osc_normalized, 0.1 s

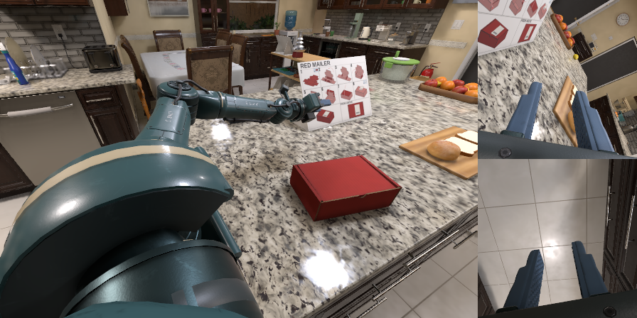R 520 -215 1072, 7 1 -100, -9 100 0, 32. L 651 545 1091, 99 9 -13, 16 -68 71, 34. Base. Head 62 36. Camera 70 77 1359, 38 71 -59, 88 -47 0

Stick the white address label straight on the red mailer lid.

[0.000, 0.000, 0.000, 0.000, 0.000, 0.000, 0.42, -0.051, 0.186, -0.004, -0.131, -0.051, 0.184, 0.38, 0.000, 0.000, 0.000, 0.000, 0.000]
